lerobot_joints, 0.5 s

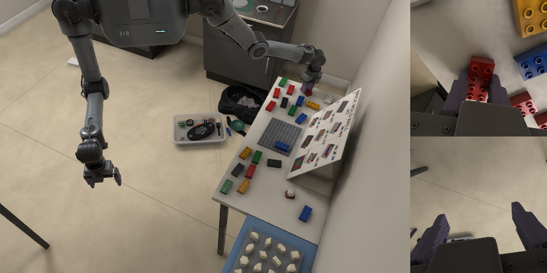R joints 7 0 -6 94 2 -101 4, 469 -206 119, 0 0 -100, 0 -100 0, 94. L joints -12 33 102 38 -18 -73 -62, -70 788 21, 0 0 -100, 35 -94 0, 31. Torso joints 659. Base. Camera 1117 143 1193, -62 5 -79, 9 100 -1
{"right_j1.pos": 6.6, "right_j2.pos": -0.4, "right_j3.pos": -5.9, "right_j4.pos": 94.4, "right_j5.pos": 1.8, "right_j6.pos": -101.0, "right_j7.pos": 4.2, "right_grip.pos": 100, "left_j1.pos": -12.3, "left_j2.pos": 33.4, "left_j3.pos": 102.0, "left_j4.pos": 38.5, "left_j5.pos": -18.3, "left_j6.pos": -72.8, "left_j7.pos": -62.3, "left_grip.pos": 33, "t1.pos": 659.4, "forward.pos": 0.0, "left.pos": 0.0, "turn_left.pos": 0.0}

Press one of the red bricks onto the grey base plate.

{"right_j1.pos": 6.6, "right_j2.pos": -0.3, "right_j3.pos": -5.9, "right_j4.pos": 94.4, "right_j5.pos": 1.8, "right_j6.pos": -101.0, "right_j7.pos": 4.2, "right_grip.pos": 100, "left_j1.pos": -11.4, "left_j2.pos": 31.2, "left_j3.pos": 103.1, "left_j4.pos": 45.7, "left_j5.pos": -20.3, "left_j6.pos": -77.8, "left_j7.pos": -61.0, "left_grip.pos": 0, "t1.pos": 659.4, "forward.pos": -0.1, "left.pos": -0.2, "turn_left.pos": 0.0}
